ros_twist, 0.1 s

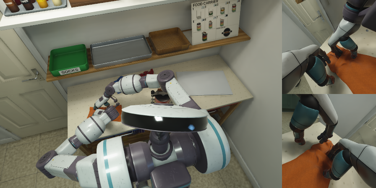R 645 263 821, -1 1 -100, -8 100 1, 50, tips 22 22 154, 30 93 155, 6 93 154. L 537 279 859, 4 6 -100, -58 -81 -7, 53, tips 21 -21 154, 30 -94 154, 6 -94 155. Base. Camera -127 113 2036, 56 -14 -81, -27 -96 -2

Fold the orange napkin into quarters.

right_twist: {linear: {x: 0.027, y: -0.012, z: -0.001}, angular: {x: 0.00, y: 0.00, z: 0.00}}
right_gripper: {position: 0.049}
right_thumb: {thumb_x: 0.000, thumb_y: 0.000, thumb_z: 0.000}
right_index: {index_x: 0.000, index_y: 0.000, index_z: 0.000}
right_middle: {middle_x: 0.000, middle_y: 0.000, middle_z: 0.000}
left_twist: {linear: {x: 0.019, y: -0.008, z: -0.015}, angular: {x: 0.00, y: 0.00, z: 0.00}}
left_gripper: {position: 0.053}
left_thumb: {thumb_x: 0.000, thumb_y: 0.000, thumb_z: 0.000}
left_index: {index_x: 0.000, index_y: 0.000, index_z: 0.000}
left_middle: {middle_x: 0.000, middle_y: 0.000, middle_z: 0.000}
cmd_vel: {linear: {x: 0.000, y: 0.000}, angular: {z: 0.00}}
